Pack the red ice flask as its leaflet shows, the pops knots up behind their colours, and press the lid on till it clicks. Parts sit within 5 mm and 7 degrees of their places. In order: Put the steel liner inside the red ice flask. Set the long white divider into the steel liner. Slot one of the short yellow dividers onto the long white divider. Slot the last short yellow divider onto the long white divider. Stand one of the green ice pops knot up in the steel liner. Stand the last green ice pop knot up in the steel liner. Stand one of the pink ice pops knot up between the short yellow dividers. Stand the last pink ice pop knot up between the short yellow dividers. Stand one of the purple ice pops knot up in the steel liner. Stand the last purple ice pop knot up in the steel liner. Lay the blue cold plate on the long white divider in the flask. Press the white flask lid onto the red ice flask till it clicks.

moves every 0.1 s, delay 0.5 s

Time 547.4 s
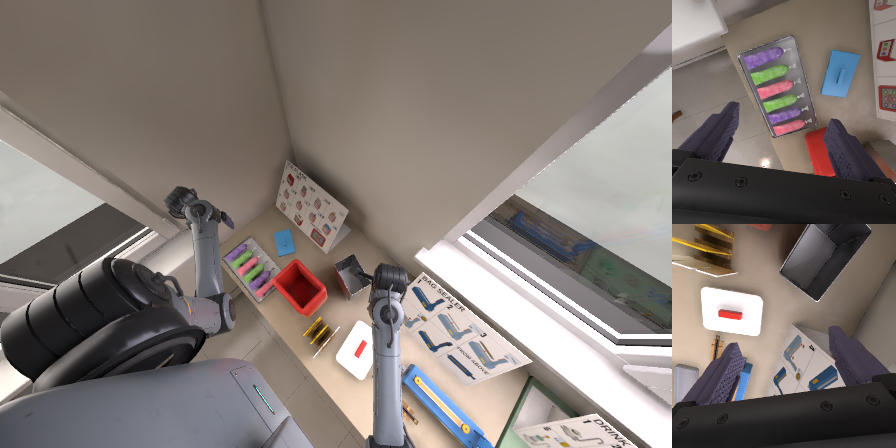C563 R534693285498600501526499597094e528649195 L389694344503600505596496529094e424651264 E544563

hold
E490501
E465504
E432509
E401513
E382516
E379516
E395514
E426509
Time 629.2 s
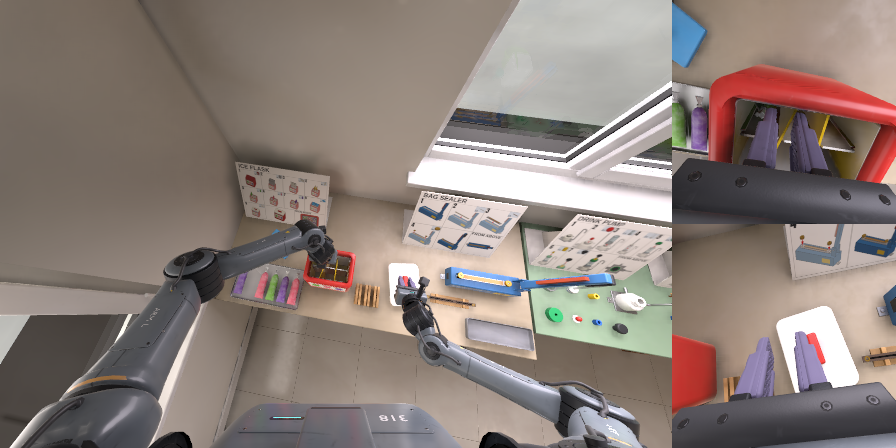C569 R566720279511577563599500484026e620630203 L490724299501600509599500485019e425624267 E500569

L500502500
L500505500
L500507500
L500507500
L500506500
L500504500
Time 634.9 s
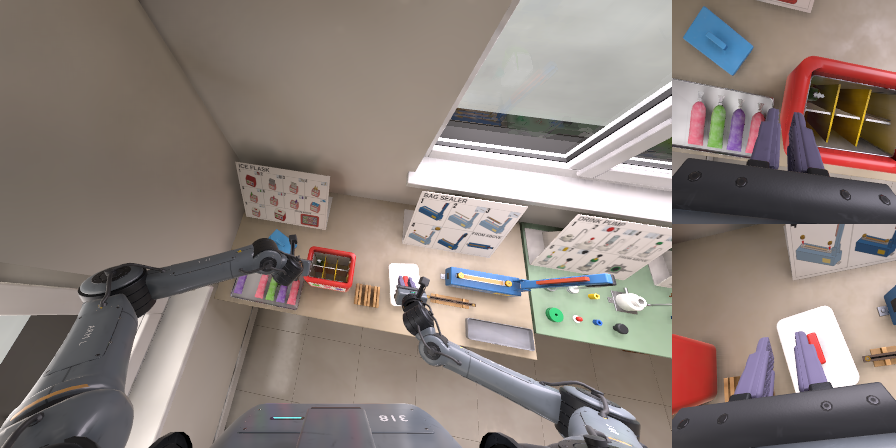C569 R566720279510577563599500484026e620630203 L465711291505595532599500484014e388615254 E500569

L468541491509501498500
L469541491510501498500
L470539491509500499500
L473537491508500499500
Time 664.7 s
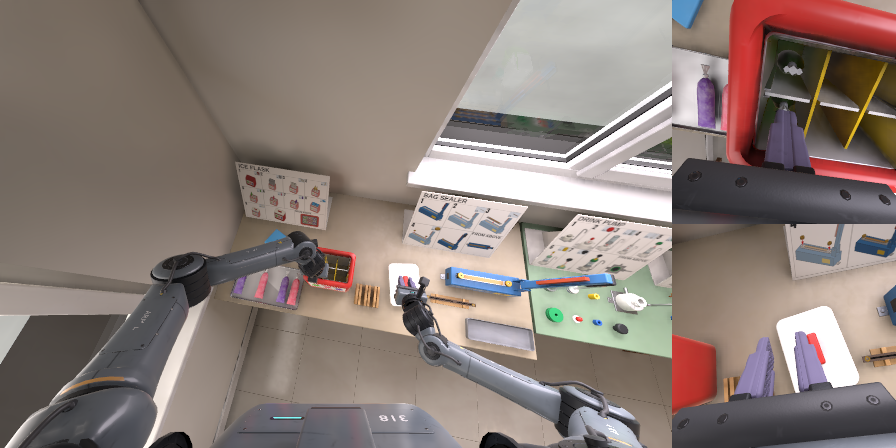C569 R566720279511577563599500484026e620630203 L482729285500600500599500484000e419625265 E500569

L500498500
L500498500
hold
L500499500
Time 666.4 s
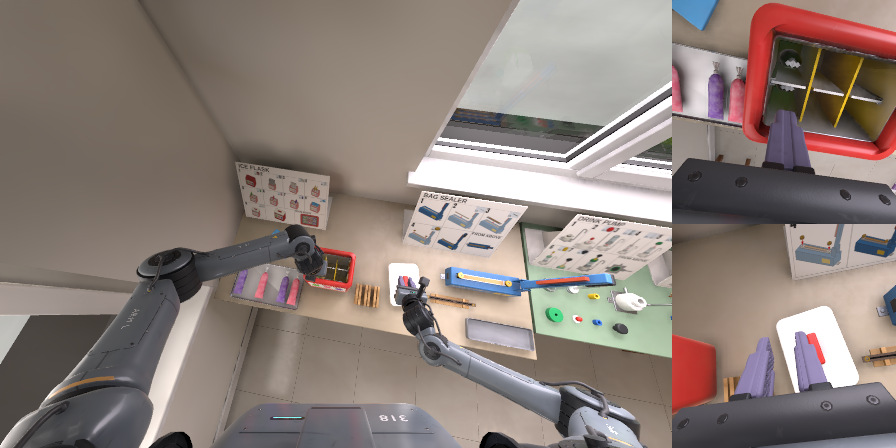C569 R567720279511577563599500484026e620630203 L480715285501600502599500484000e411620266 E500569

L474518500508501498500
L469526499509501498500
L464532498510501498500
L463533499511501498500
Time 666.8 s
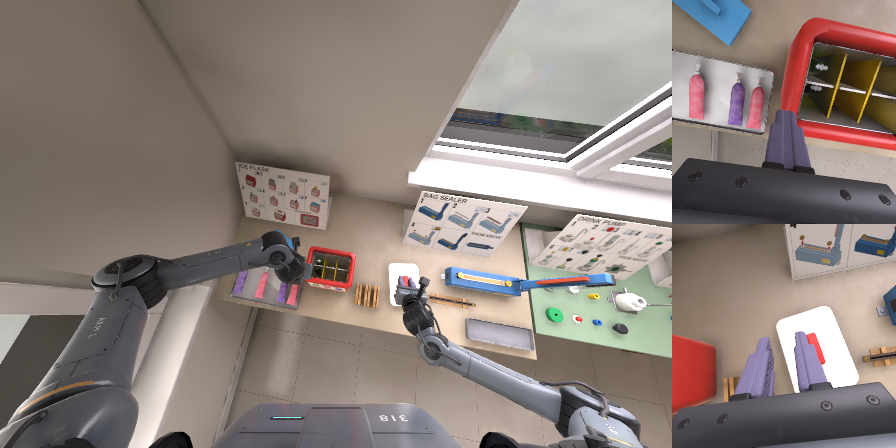C569 R566720279511577563599500484026e620630203 L466711285503599516599500484000e393615258 E500569

L463533500512500498500e489500484
L462533500512500497500
L462533500512501497500
L463533499512501498500
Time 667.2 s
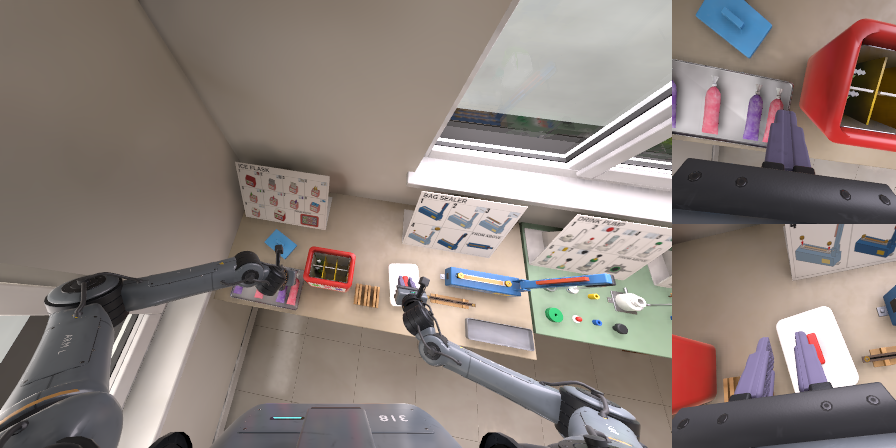C569 R566720279511577563599500484026e620630203 L453720284505596529599500483000e382613248 E500569

L465532499512501498500
L468529499511501498500
L475522499508501499500
L485514500505500499500
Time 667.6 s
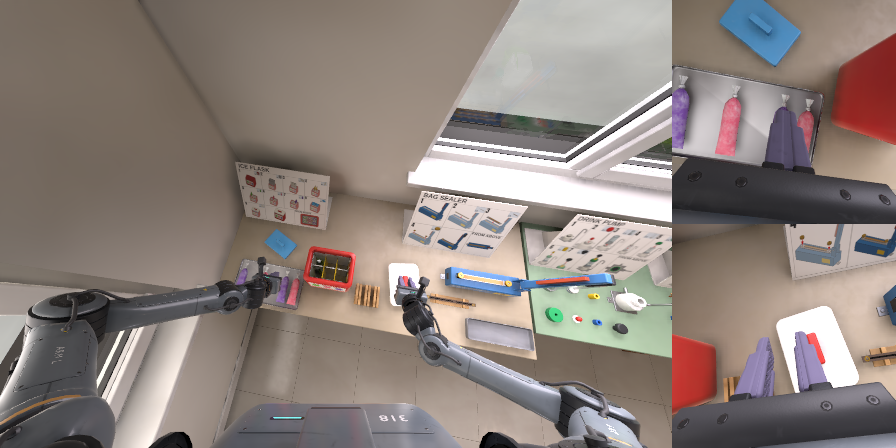C569 R566720279511577563599500484026e620630203 L437735284508589544598500482000e379615242 E500569

L493507501503500499500
L497503500
hold
hold
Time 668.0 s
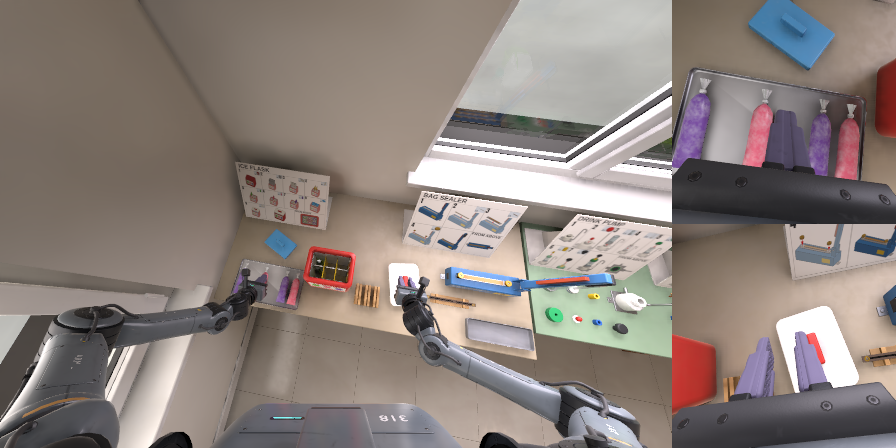C569 R566720279511577563599500484026e620630203 L422748283511581558598500481000e383623236 E500569

hold
L500504504500500500526
L501507508
L502508509
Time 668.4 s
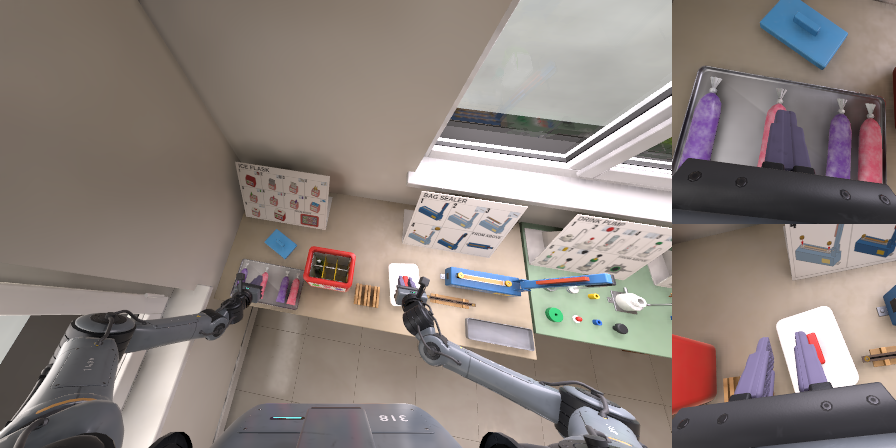C569 R566720279511577563599500484026e620630203 L419750283512579560598500481000e384625235 E500569

L501508508500499500500
L500508508
L501508508
L501508509
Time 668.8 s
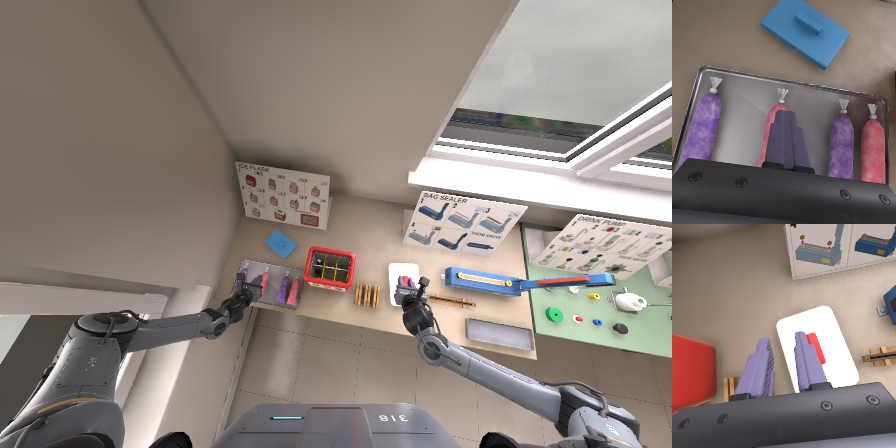C569 R566720279511577563599500484026e620630203 L419752285512579561598500481000e386626236 E500569

L501508508
L501507508
L501508508
L501508509
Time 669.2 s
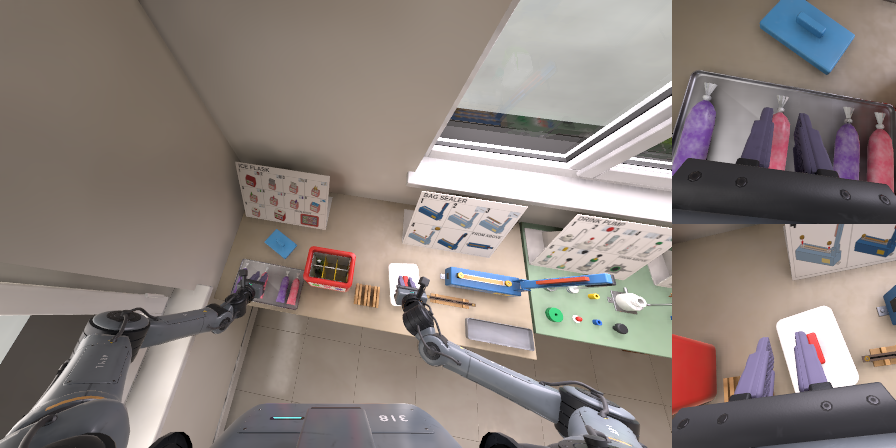C569 R566720279511577563599500484026e620630203 L419755289512579561598500481026e389629236 E500569

L502508509
L501509510
L501511512500499500500
L501510511
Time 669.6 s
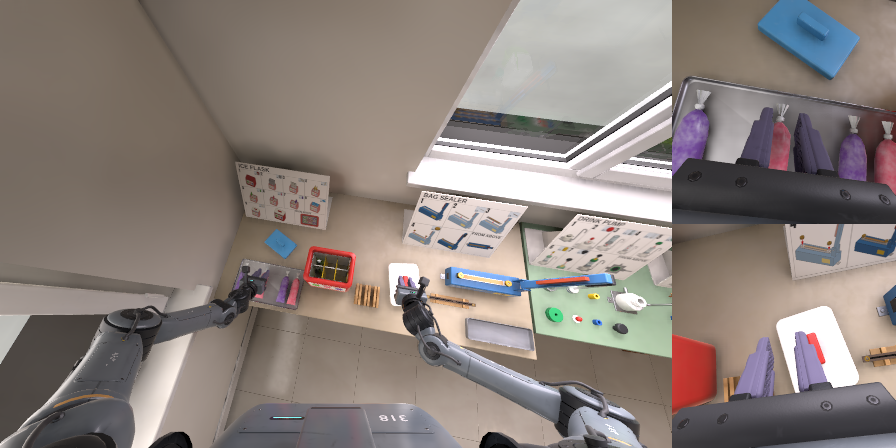C569 R566720279511577563599500484026e620630203 L419759293512579561598500482026e394632237 E500569

L501508509
L500505505
L500503503
hold
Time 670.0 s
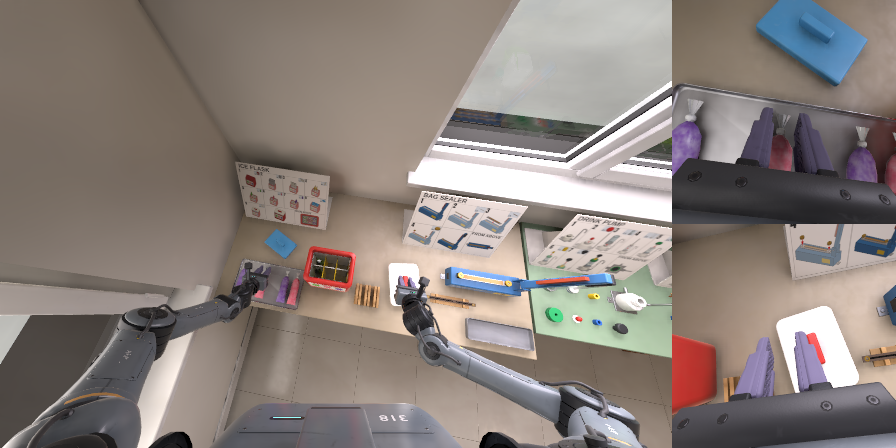C569 R566720279511577563599500484026e620630203 L420763297511579561598500482026e400636238 E500569

hold
hold
hold
hold
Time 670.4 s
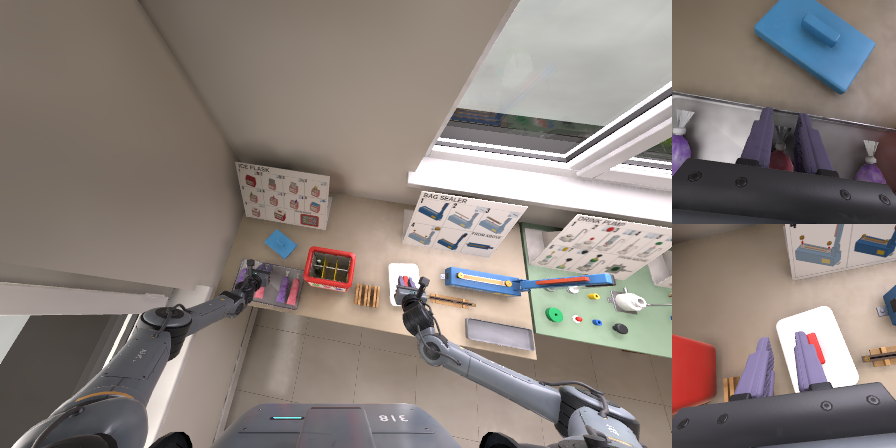C569 R566720279511577563599500484026e620630203 L420766300511579561598500482026e405638238 E500569

L501501501500500500497
L501502502500500500496
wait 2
L499500500500500500497
hold
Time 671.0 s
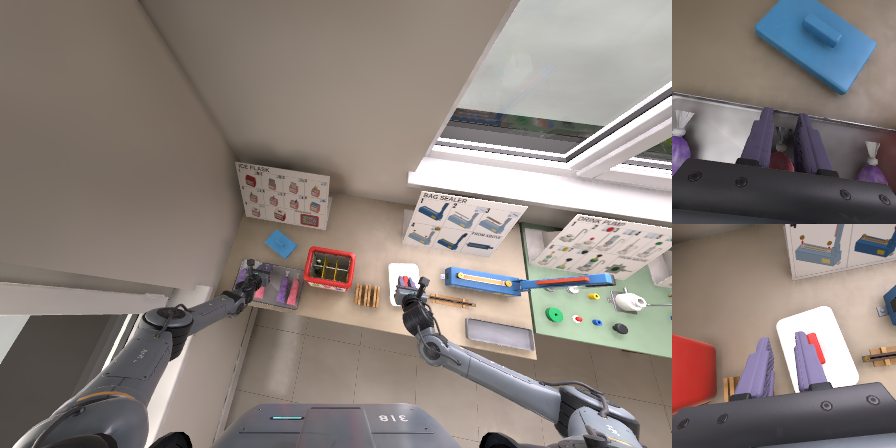C569 R566720279511577563599500484026e620630203 L420766300511579561598500482026e406639238 E500569

L500500500500500500497
hold
L500500500500500500497
hold
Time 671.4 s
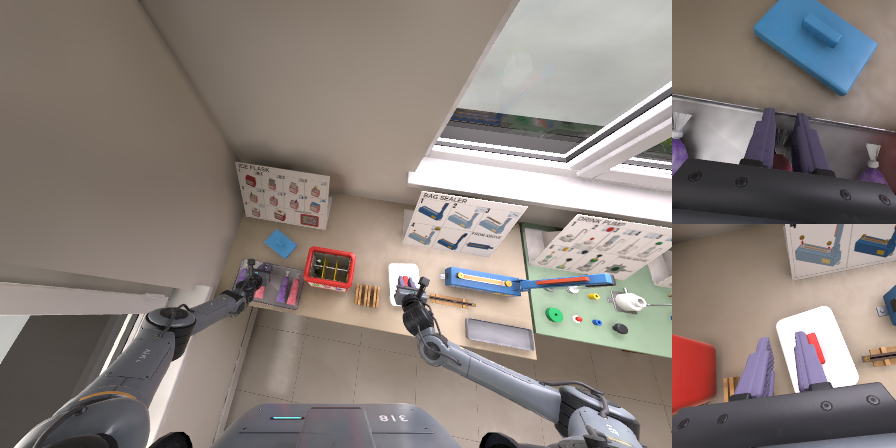C569 R566720279511577563599500484026e620630203 L420766300511579561598500482019e407639238 E500569

hold
L500491499500500500496
L500480496500500500509
L496467491
L496458485499501500500e452463506
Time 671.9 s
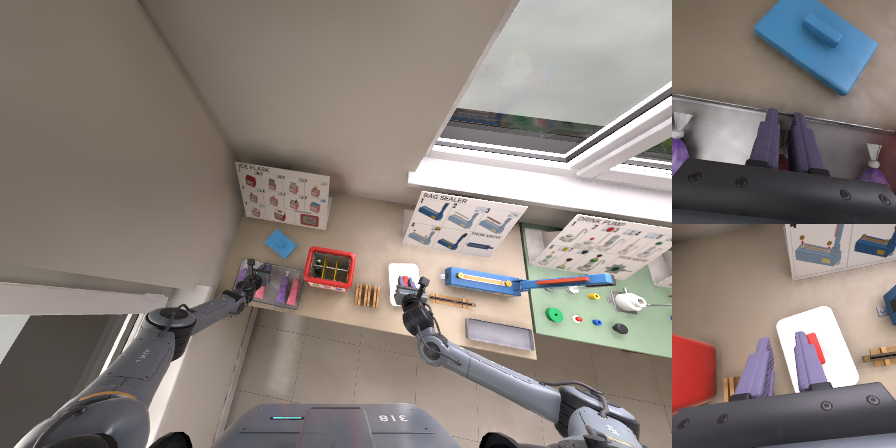C569 R566720279511577563599500484026e620630203 L420766300511579561598500482016e407639238 E500569

L495457477495500501500
L495462471491500501500
L495471466487501502500
L494479463485501503500
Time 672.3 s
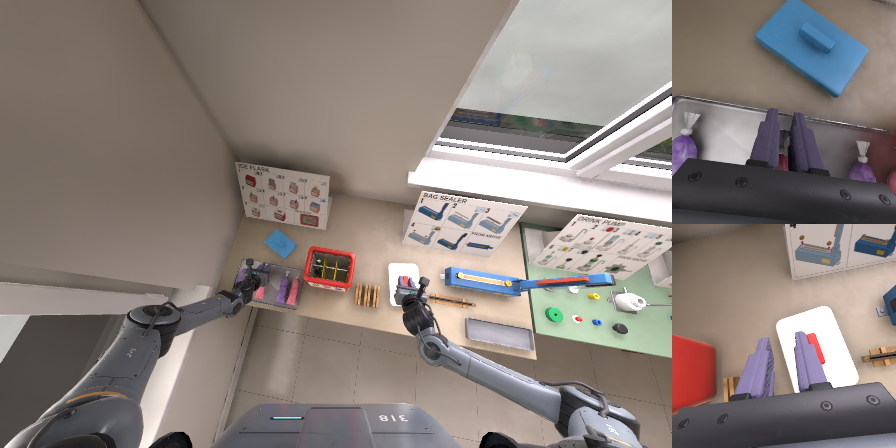C569 R566720279511577563599500484026e620630203 L420758298511579561598500483016e395631239 E500569

L494485464484500503500
L493490466484500503500
L494494469483500503500
L495498471483500503500
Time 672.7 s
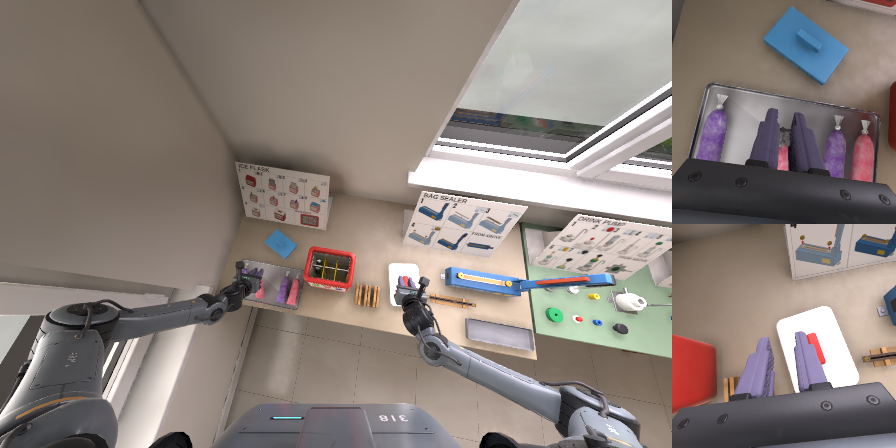C569 R566720279511577563599500484026e620630203 L418741286509586551598500482016e377614239 E500569

L495500475483500503500
L495501479484500503500
L497502489490500502500
L499502496
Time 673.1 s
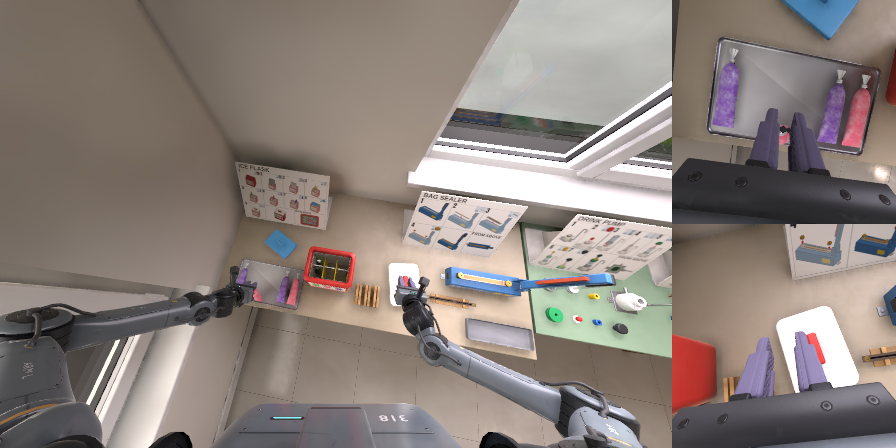C569 R566720279511577563599500484026e620630203 L415736271505596529598500482016e370605237 E500569

hold
hold
L500490500500500500507e497493501
L501479501e492485499
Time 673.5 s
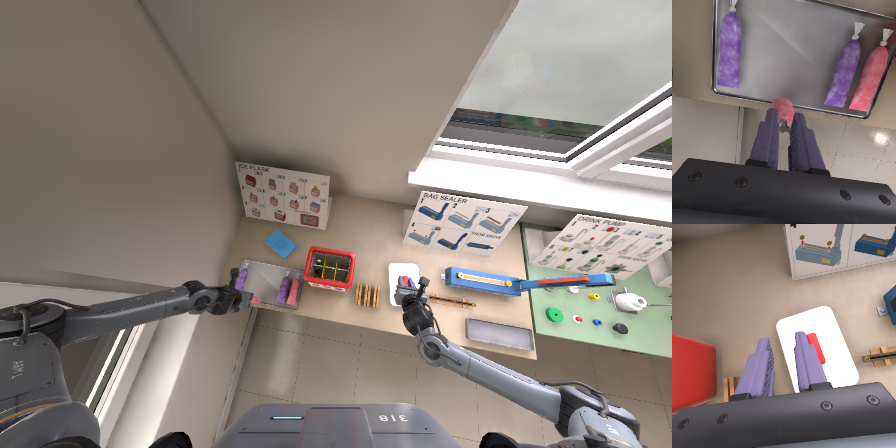C569 R566720279511577563599500484026e620630203 L414736263502600509598500482016e371604239 E500569

L505473504
L512472505
L523469510
L531467513
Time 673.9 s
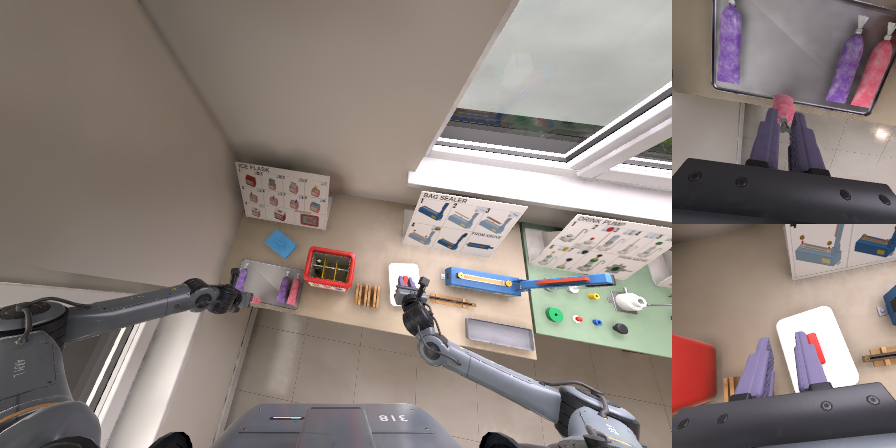C569 R567720279511577563599500484026e620630203 L414734263502600508598500482016e370603240 E500569

L535465515500499500500
L535464515
L535464515
L535465515
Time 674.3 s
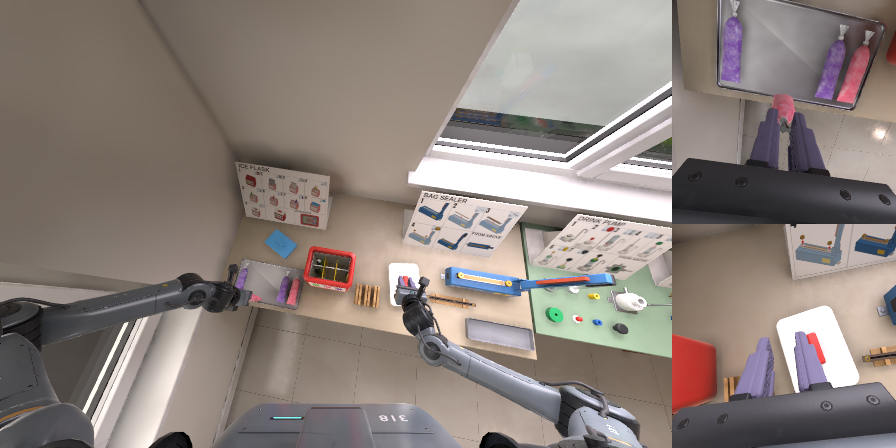C569 R566720279511577563599500484026e620630203 L419722265502600509598500482016e368597240 E500569

L536465515e522496532
L536464515e525494534
L536465516e528494534
L538468515e533493535
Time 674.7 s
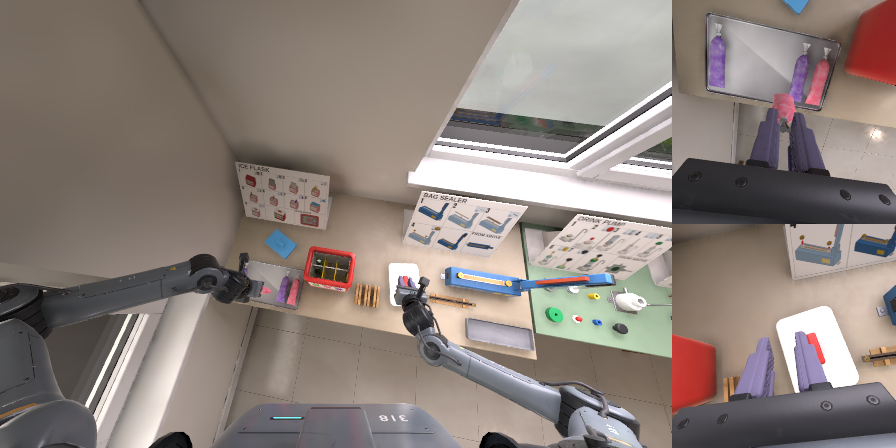C569 R566720279511577563599500484026e620630203 L434706272502600509599500483016e371596248 E500569

L541473517500499501500e540485541
L544478518e547474544
L546484519e552472540
L547489520e550480531
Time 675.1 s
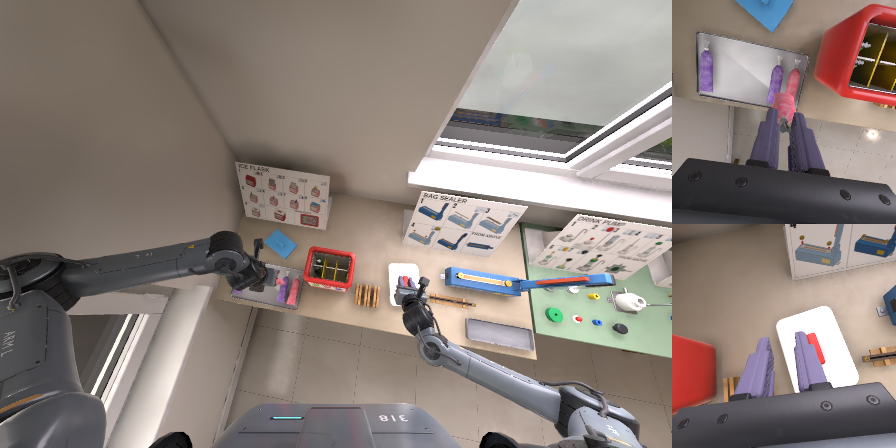C569 R566720279511577563599500484026e620631203 L450690279502600509599500483016e381594261 E500569

L548494520e551486524
L548497520500499500500e550490519
L543499518e545494513
L536500515
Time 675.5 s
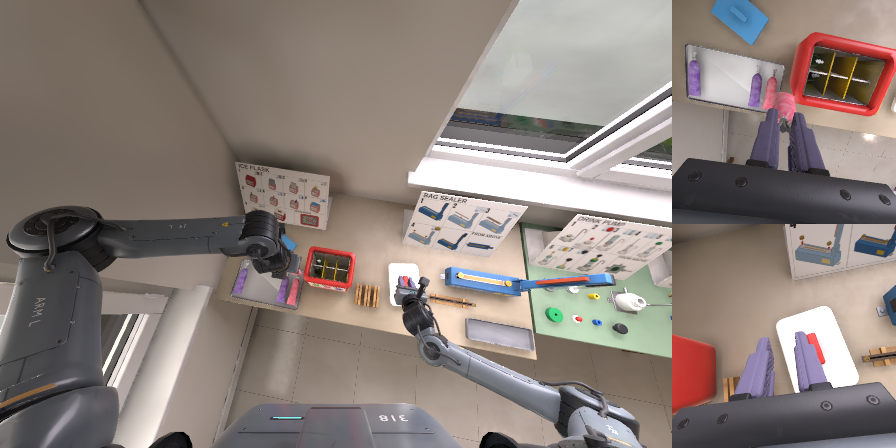C569 R566720279511577563599500483026e620630203 L469680287500600509599501484016e401584279 E500569

L523503510
L511506504
L503505501
L501503501
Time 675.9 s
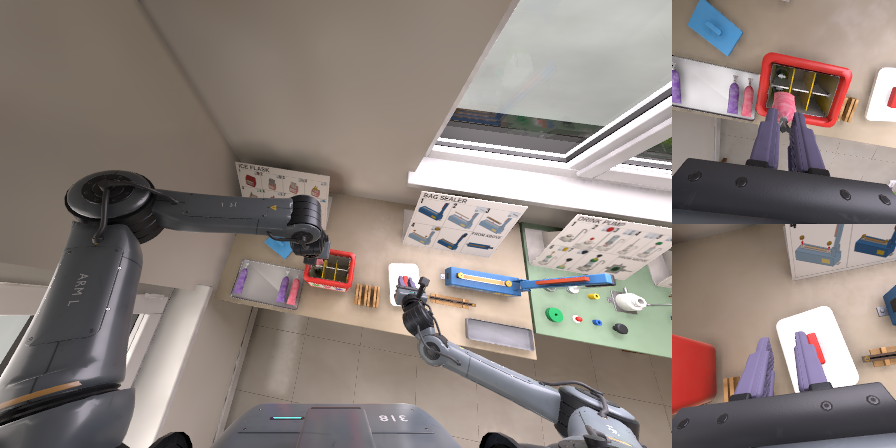C569 R567720279511577563599500483026e620630203 L489679295500600509599501485016e422580288 E500569

hold
hold
hold
L500510499499500501500
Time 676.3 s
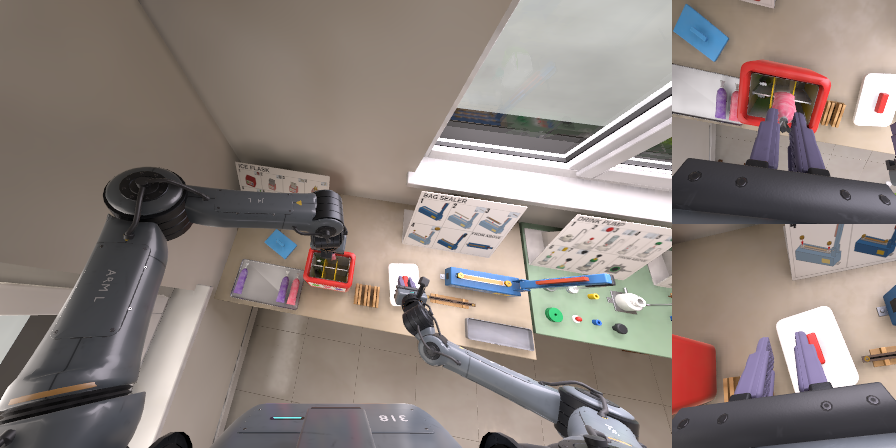C569 R564720283511577563599500483026e617631206 L494681301500600509599501484016e427582293 E500569

L500520499
L500525498499500501500
L499526499
L500530500
L500535501
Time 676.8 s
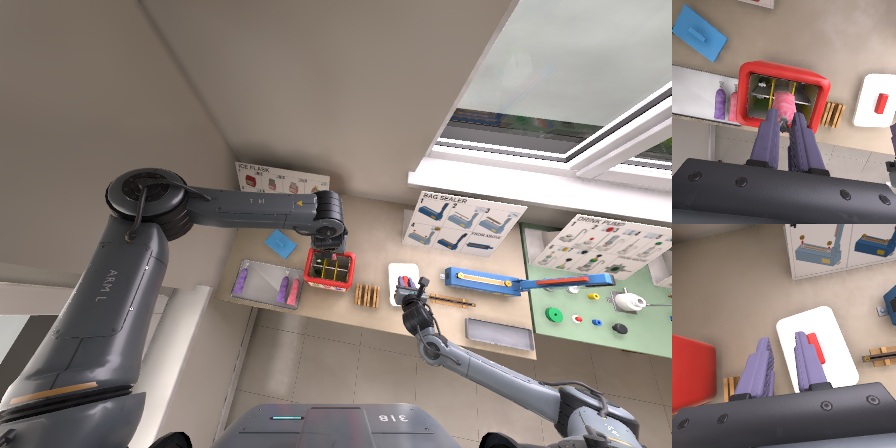C569 R564720283511577563599500483026e618631206 L494681302500600509599501484016e428583293 E500569

L500541500
L500544500
L500545500
L500543500
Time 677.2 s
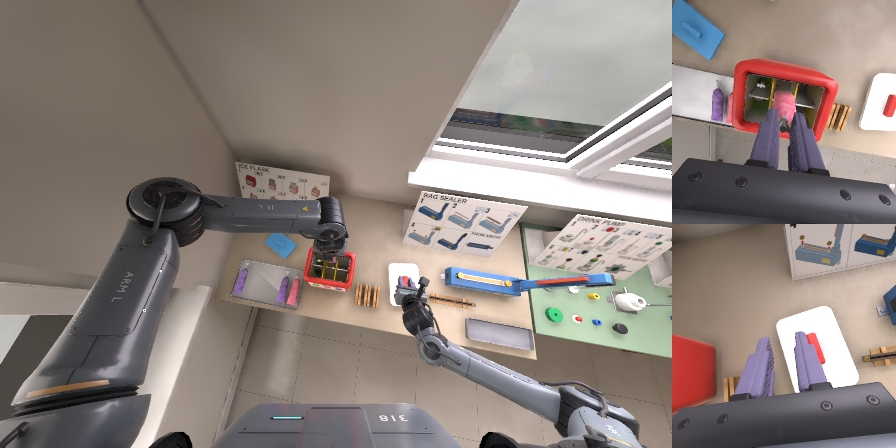C569 R564720283511577563599500483026e618631206 L494693301499600507599503484016e431590291 E500569

L500535500
L500526500
L499519500
L500515500
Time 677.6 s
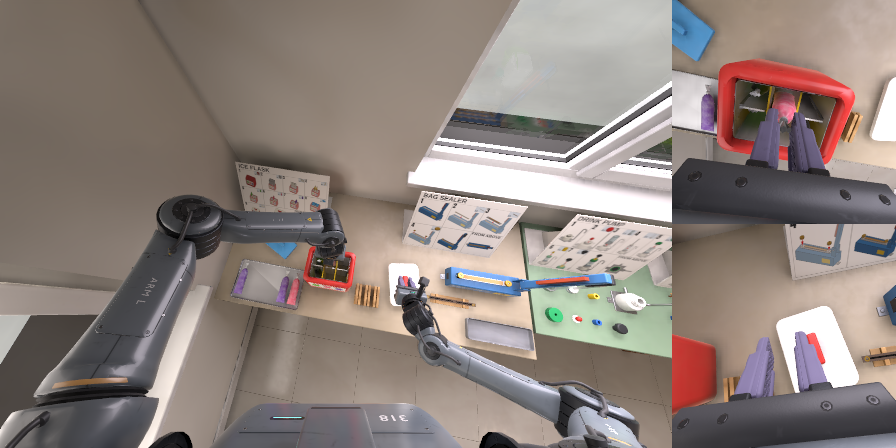C569 R564720283511577563599500483026e617631206 L494711301499600507599503484016e435601288 E500569

L500512500
L500511500
L500507500
L500503500
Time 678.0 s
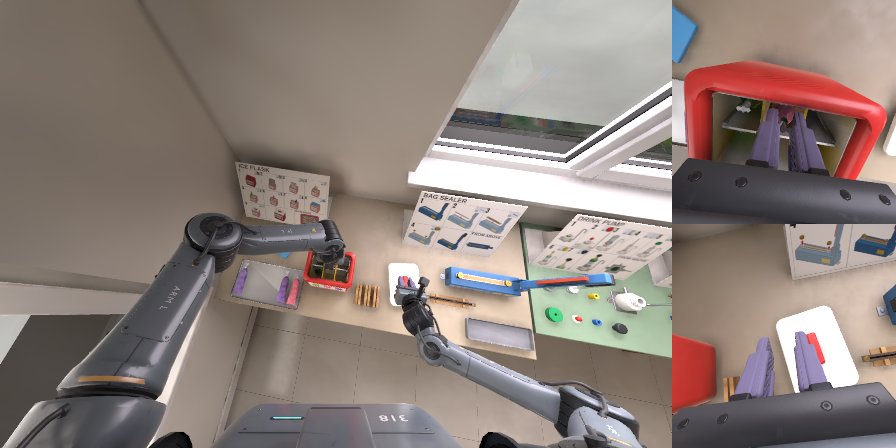C569 R566720279511577563599500484026e620630203 L496726298499600507599503485016e441609280 E500569

L500501500
hold
hold
L500500500500500500510
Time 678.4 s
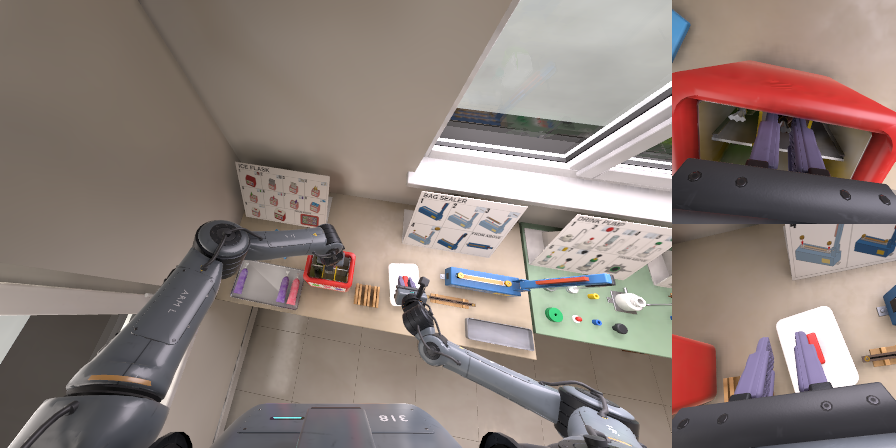C569 R564720283511577563599500483026e617631206 L494731301499600508599502484016e441612282 E500569

L500500500500500500503e503497502
Le503497502
hold
hold
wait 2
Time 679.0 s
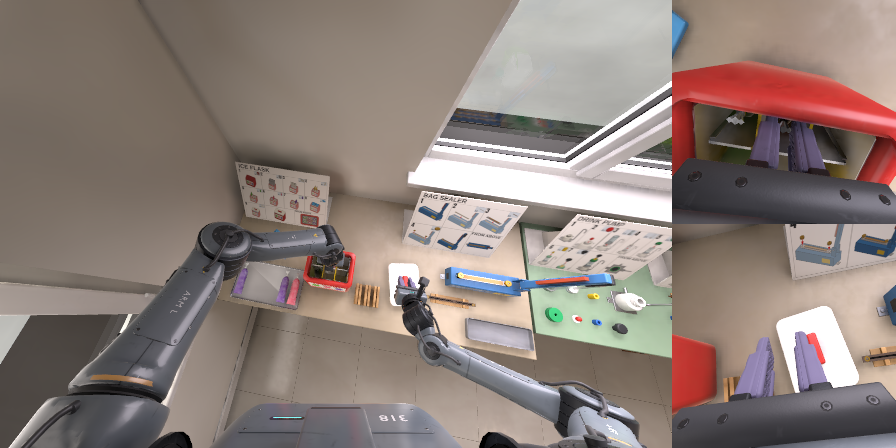C569 R564720283511577563599500483026e618631206 L494732301499600508599502484016e442611282 E500569

hold
L500494500
L500486500
L500479501
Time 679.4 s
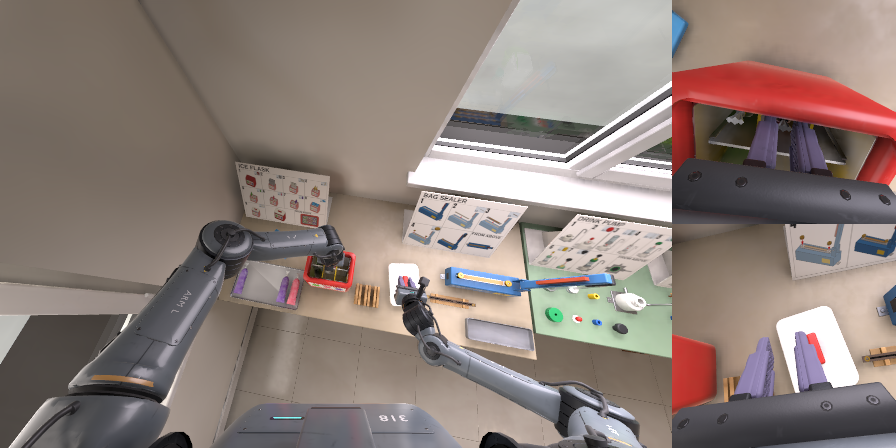C569 R566720279511577563599500484026e620630203 L496732298499600508599502485019e444611279 E500569

L500475500
L500471500
L498470500
L491477502502500500500
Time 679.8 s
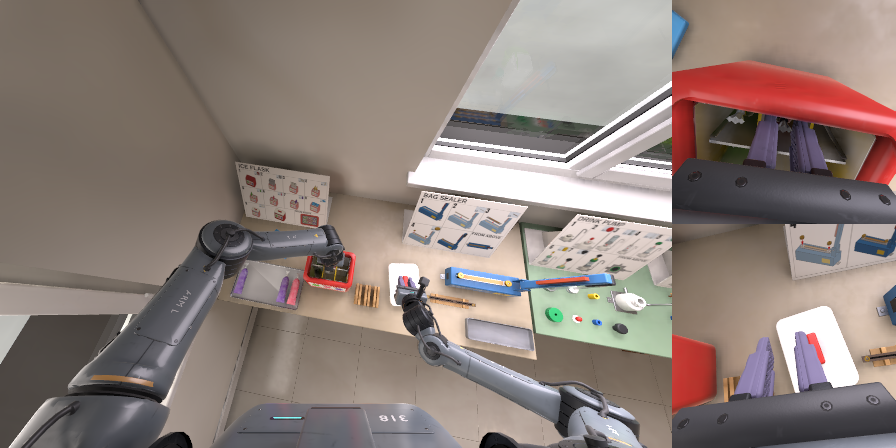C569 R566720279511577563599500484026e620630203 L496730298499600508599502485019e443609280 E500569

L480487504505500499500
L466492506509500498500
L454493506513500498500
L450495498516500497500e446488492
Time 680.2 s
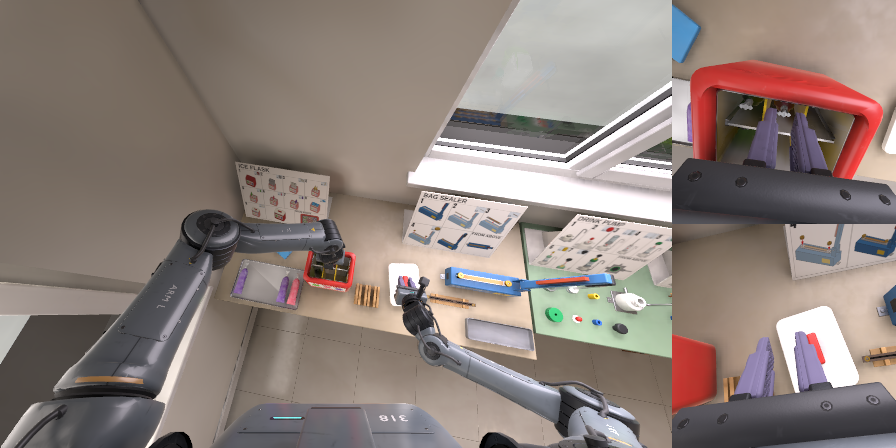C569 R566720279511577563599500484026e620630203 L496718298499600508599502485019e438602283 E500569

L453497489518500496500e442495483
L459498480517500496500e440506472
L466499474516499497500e450508471
L476505475513499497500e470509478
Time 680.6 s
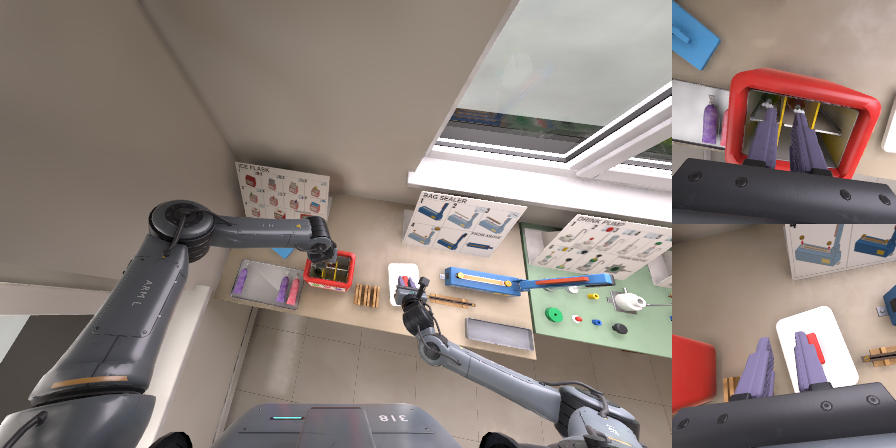C569 R567720279511577563599500484026e620630203 L484712300501598518599502485019e421597283 E500569

L484514478510500498500e487514485
L490527481507500499500e499525486
L493539483506500499500e508537483
L496548486505501499500e512544478
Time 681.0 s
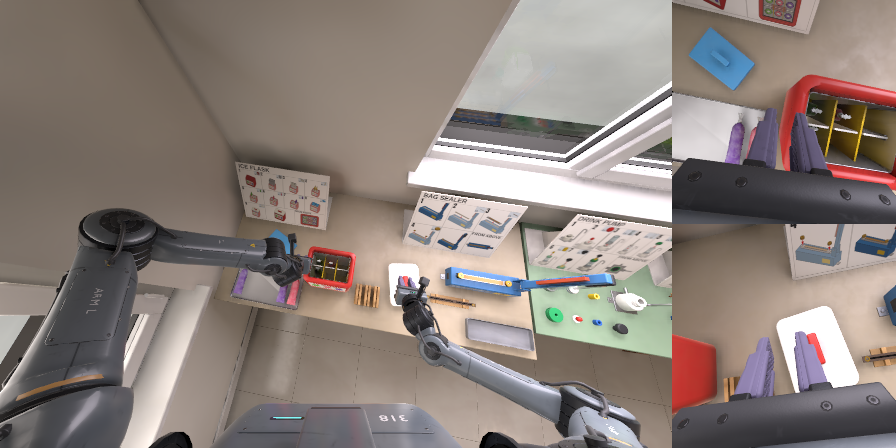C569 R566720279511577563599500484026e620630203 L465710294505590543599501485019e398598273 E500569

L498552488504501499500e513546472
L498552489504500499500e513546466
L498549489504500499500e514543463
L499538491e511532468
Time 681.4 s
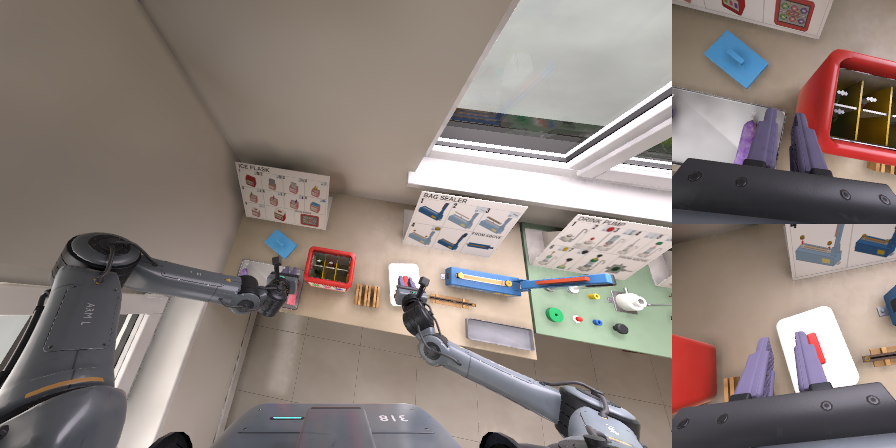C569 R566720279511577563599500484026e620630203 L458718284507584554599501487019e395608266 E500569

L500526495502501499500e508521476
L501514498e504513484
L500506498e501506490
L500502500e499502496
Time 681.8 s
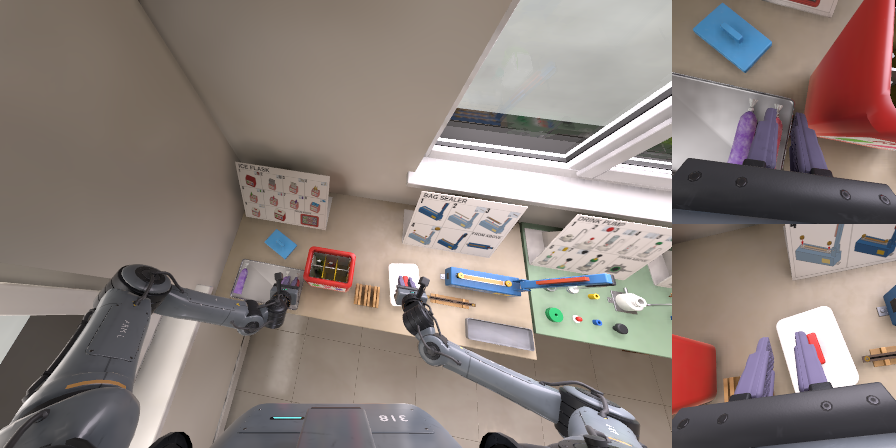C569 R566720279511577563599500484026e620630203 L456741279507580559599501487019e401627252 E500569

Le500501499
hold
hold
L500506506500501500508e502503496
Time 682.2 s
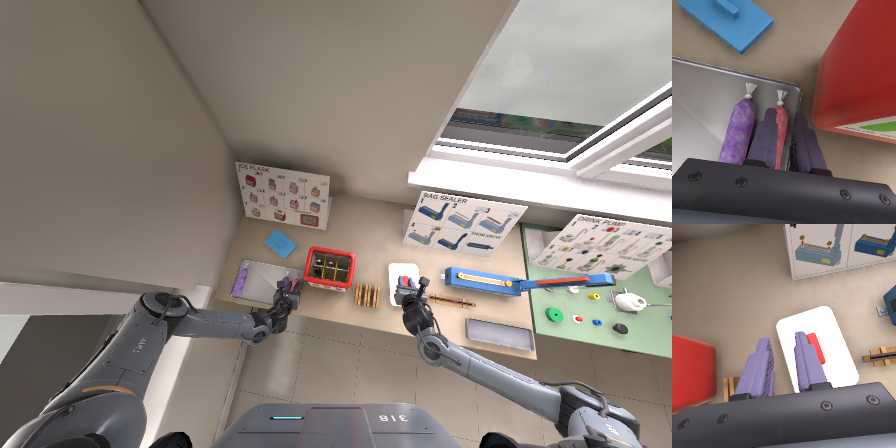C569 R566720279511577563599500484026e620630203 L456750277508579561599500486019e403634244 E500569

L501513513e506507492
L502518518500502500500e511508495
L503519520500503500500
L501518518500503500500
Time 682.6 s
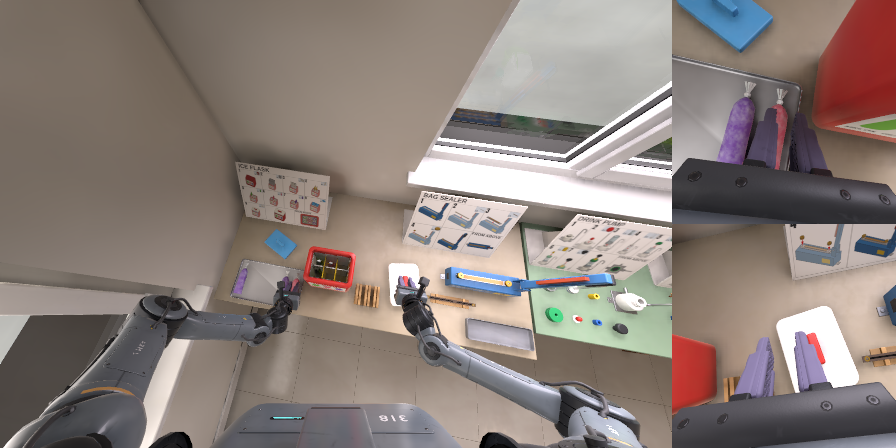C569 R566720279511577563599500484026e620630203 L456750277508579561599500486019e403634244 E500569

L501515515
L501512513
L502510512
L501509509
